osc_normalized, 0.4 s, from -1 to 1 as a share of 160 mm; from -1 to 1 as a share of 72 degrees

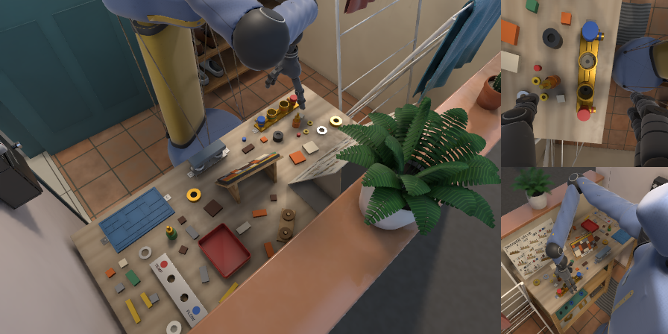R 517 -170 111, 3 -2 -100, -89 45 -4, 152, tips 0 -92 177, 15 90 178, -15 90 178. Base. Camera 722 -1112 1009, -19 51 -84, 93 36 1

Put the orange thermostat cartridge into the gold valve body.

[0.024, -0.013, 0.007, 0.007, 0.003, 0.000, -0.78, 0.000, 0.075, 0.000, 0.000, -0.082, -0.004, 0.000, -0.083, -0.004, 0.000, 0.000, 0.000]
